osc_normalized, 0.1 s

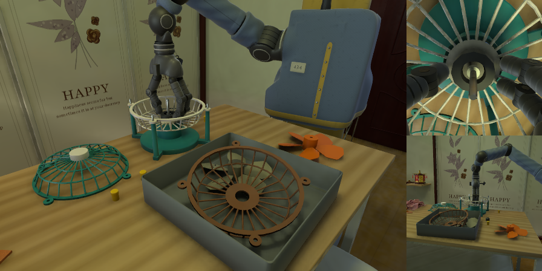R 717 -297 109, 0 0 -100, -5 100 0, 58, tips 0 -42 176, 15 39 178, -15 39 178. Base. Camera 1295 236 384, -75 -51 -43, -56 83 -1

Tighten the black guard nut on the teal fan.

[0.001, -0.005, 0.002, 0.001, 0.000, 0.289, 0.23, 0.000, 0.000, 0.000, 0.000, 0.000, 0.000, 0.000, 0.000, 0.000, 0.000, 0.000, 0.000]
